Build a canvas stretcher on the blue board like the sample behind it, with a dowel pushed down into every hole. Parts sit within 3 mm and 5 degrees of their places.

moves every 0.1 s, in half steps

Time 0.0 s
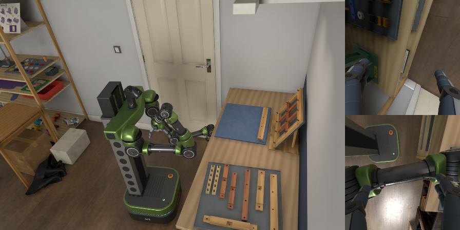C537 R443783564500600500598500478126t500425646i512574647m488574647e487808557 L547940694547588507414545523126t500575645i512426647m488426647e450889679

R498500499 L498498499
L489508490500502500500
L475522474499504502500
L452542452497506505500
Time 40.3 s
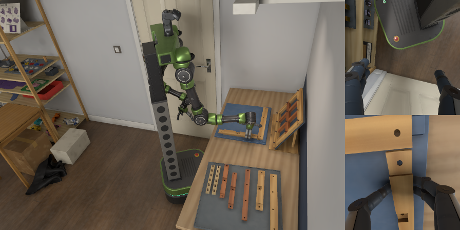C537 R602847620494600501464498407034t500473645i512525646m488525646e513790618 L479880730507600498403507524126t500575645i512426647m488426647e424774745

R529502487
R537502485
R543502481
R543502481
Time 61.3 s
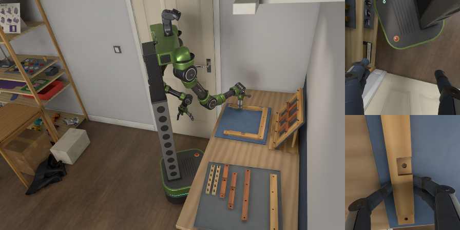C537 R607847715502600497463498407034t500474645i512526647m488526646e530780649 L479880730507600498403507524126t500575645i512426647m488426647e424774745

R541502480
R540500482
R535500484
R527500486
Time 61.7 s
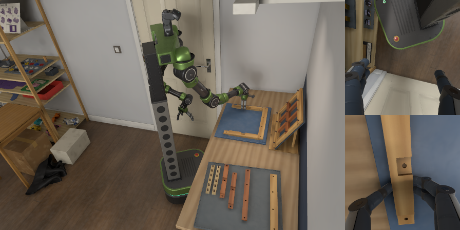C537 R614847712502600497463498407034t500474645i512526646m488526646e535778649 L479880730507600498403507524126t500575645i512426647m488426647e424774745

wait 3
R499500497
hold
hold
R502500496
hold
Rt500514497i500485496m500486496
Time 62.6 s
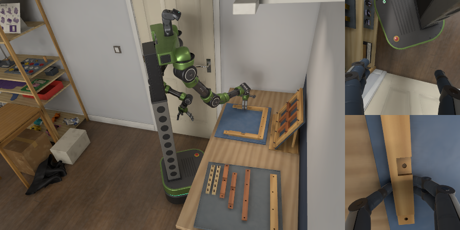C537 R616847711502600497463498407034t500474645i512526646m488526646e537777650 L479880730507600498403507524126t500575645i512426647m488426647e424774745

R502500496
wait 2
Rt500508498i500493498m500493498
R504496497t500501500i500500501m500500501
R504480497t500499500i500502500m500502500
R501462494t500497500i500503500m500503500
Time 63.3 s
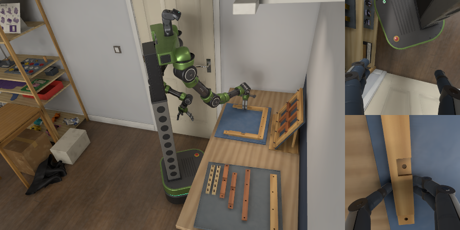C537 R616845711502600497463498407038t500472646i512528647m488528647e537777649 L479880730507600498403507524126t500575645i512426647m488426647e423774745

R494440481500502500500t500496499i500503499m500503499
R482430460500508500500t500495500i500504500m500504500
R467444422500516500500
R454470386500524500500
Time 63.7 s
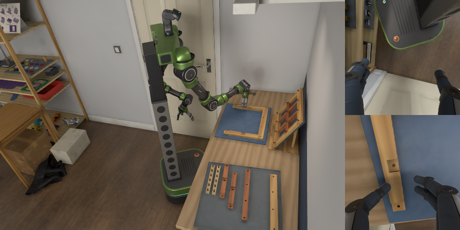C537 R613835703502600497458498409046t500467645i512531647m488531647e532781645 L479880730507600498403507524126t500575645i512426647m488426647e423774745

R444490361500528500500
R441498353502530501500
R439500352500532500500
R439500352499532502500
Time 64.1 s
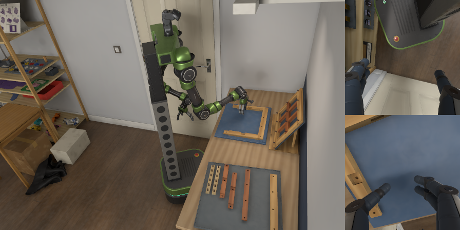C537 R603835677502600498442499419047t500467646i512531647m488531647e515789631 L479880730507600498403507524126t500575645i512426647m488426647e423774745

R440500355499532502500
R441500353499530502500
R441500353500530500500
R441500353500530500500
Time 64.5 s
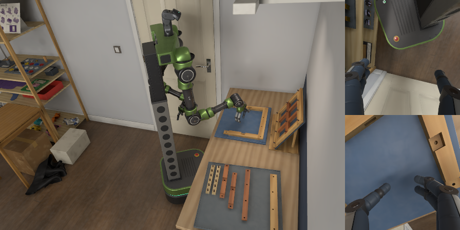C537 R593834652501600498428500431047t500467646i512531647m488531647e498792623 L479880730507600498403507524126t500575645i512426647m488426647e423774745

R443500354500532500500
R443500354497532501500
R443502354497532501500
R442502356499530502500
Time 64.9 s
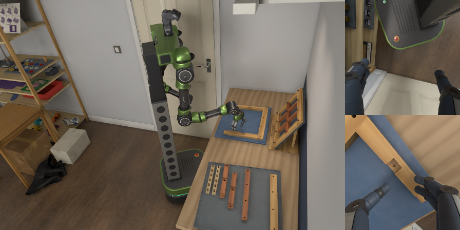C537 R583835626500600499416500446047t500467646i512531647m488531647e484792622 L479880730507600498403507524126t500575645i512426647m488426647e423774745

R443502354500530500500
R443502354500530500500
R443502354498532499500
R443502352497532501500
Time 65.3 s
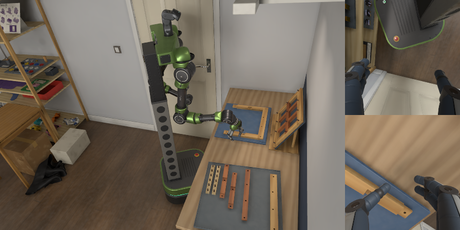C537 R573835601501600499407500463047t500467646i512531647m488531647e477791628 L479880730507600498403507524126t500575645i512426647m488426647e424774745

R443502352497532501500
R443502352499530502500
R443502352499530502500
R443502352500532500500
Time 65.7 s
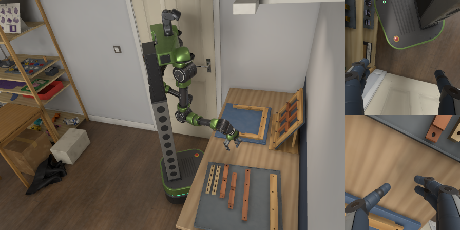C537 R563835575500600500402500481047t500467646i512531647m488532647e482791632 L479880730507600498403507524126t500575645i512426647m488426647e423774745

R444502350498532499500
R444502350497532501500
R444500350497530501500
R444500350499530502500
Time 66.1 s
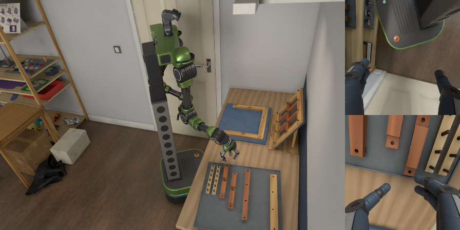C537 R553835550501600500400501499047t500467646i512531647m488532647e491792626 L479880730507600498403507524126t500575645i512426647m488426647e423774745

R443500349500530500500
R443502349500532500500
R444500355499530502500
R448500365499528502500
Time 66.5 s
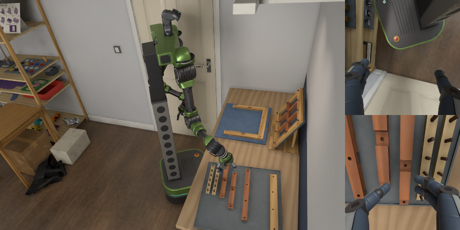C537 R543835524500600500402500518047t500467646i512531647m488532647e498791611 L479880730507600498403507524126t500575645i512426647m488426647e423774745

R456498389497524501500
R467500417497518501500
R481498453
hold
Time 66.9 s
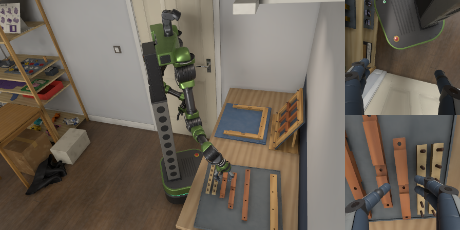C537 R537835510500600500404500527047t500467646i512531647m488532647e499789599 L479880730507600498403507524126t500575645i512426647m488426647e423774745

hold
hold
hold
hold
R501500503
